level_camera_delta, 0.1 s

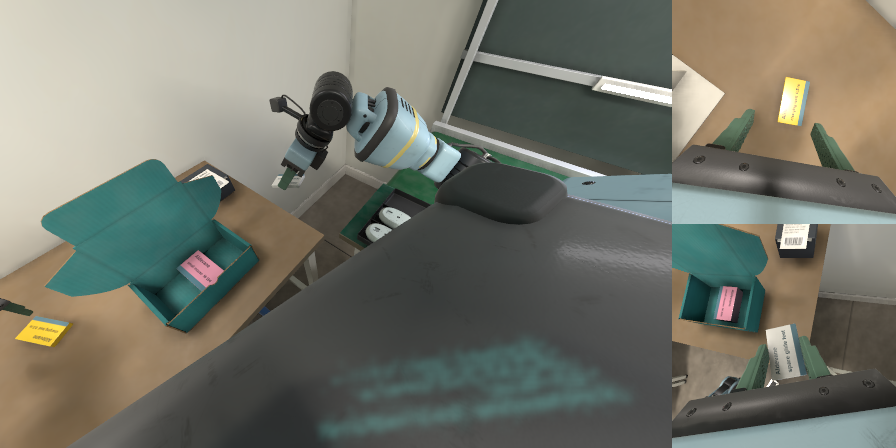R -113 358 405, -51 86 7, 23 6 97, 43. L -660 481 88, -33 94 6, 20 1 98, 79. Base. Camera 586, 0 80 60, 100 0 0

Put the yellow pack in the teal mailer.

R500500500500500500492 L485517520501496503500 B500500500
